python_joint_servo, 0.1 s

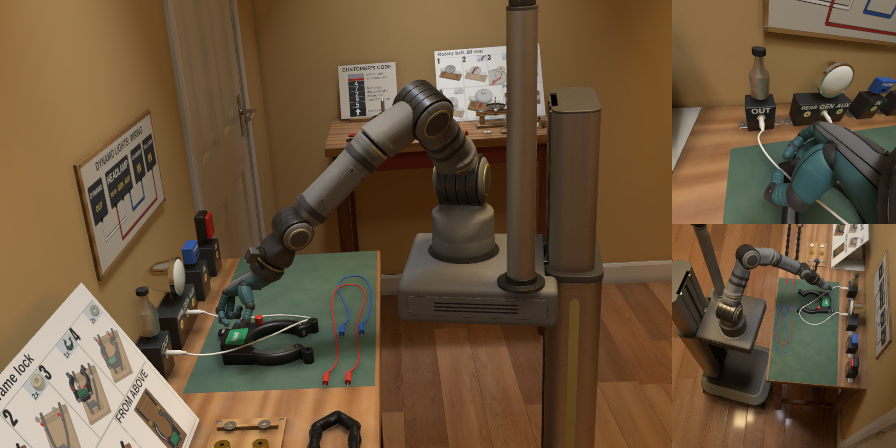R joints -81 39 -42 104 14 12 81, 451 365 84, 8 55 -83, 88 -44 -20, 10, tips 15 23 90, 14 56 92, 6 36 62. Torso joints 579. Base. Camera -68 1509 738, 24 -90 -35, -97 -23 -8
arm.servo_j([-1.416, 0.685, -0.725, 1.823, 0.246, 0.208, 1.421])
arm.gripper.move(0.010)
arm.move_thumb(0.015, 0.023, 0.090)
arm.move_index(0.014, 0.056, 0.092)
arm.move_middle(0.006, 0.036, 0.062)
torso.move(0.579)
base.move(0.000, 0.000, 0.000)

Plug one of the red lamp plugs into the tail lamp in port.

arm.servo_j([-1.333, 0.574, -0.603, 1.943, 0.163, 0.043, 1.258])
